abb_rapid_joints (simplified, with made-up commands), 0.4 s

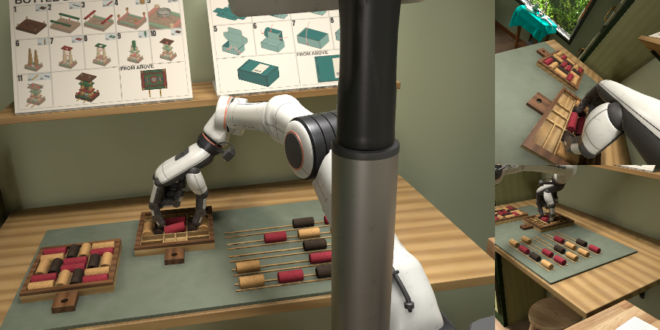R joints -7 41 62 18 82 -110, 735 235 56, 3 6 -100, 16 98 6, 41, tips 21 24 177, 21 111 178, 9 62 105, -14 57 94, -30 56 84. Torso joints 425. Base. Camera -401 340 629, 90 -23 -36, -27 -96 -6
MoveAbsJ [-7.2,40.6,61.5,18.2,81.5,-109.6], v10, fine, tool0;
g_MoveTo 41.2;
Set_thumb [21.1,23.7,176.8];
Set_index [21.2,110.6,178.3];
Set_middle [8.8,61.9,105.3];
Set_ring [-13.8,57.2,93.7];
Set_little [-30.2,55.6,84.2];
Set_torso [425.2];
Set_base [0.0,0.0,0.0];

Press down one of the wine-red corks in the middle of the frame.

MoveAbsJ [-7.2,40.6,61.6,18.3,81.5,-109.6], v10, fine, tool0;
g_MoveTo 28.3;
Set_thumb [21.3,33.4,175.7];
Set_index [21.5,102.1,177.1];
Set_middle [8.8,61.9,100.8];
Set_ring [-13.8,57.2,89.4];
Set_little [-30.2,56.6,81.1];
Set_base [0.0,0.1,0.0];
